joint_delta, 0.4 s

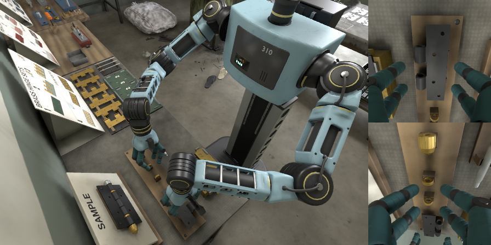R joints 50 20 -52 85 58 -85 -135, 533 -33 890, 11 33 -94, -99 -2 -13, 28, tips 19 -22 131, 19 22 131, -19 22 131, -19 -22 131. L joints 57 27 -58 83 -121 100 45, 525 145 890, 0 0 -100, 100 1 0, 67, tips 19 42 131, 19 -41 131, -19 -41 131, -19 41 131. Torso joints 715. Base. Camera 652 316 1565, -38 -49 -79, -79 61 1

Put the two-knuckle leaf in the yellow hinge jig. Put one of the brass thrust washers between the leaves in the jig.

R492476485449485536481492t500506500i500495500m500495500r500505500 L479490482466480455487493t500494500i500505500m500505500r500495500 B500500500
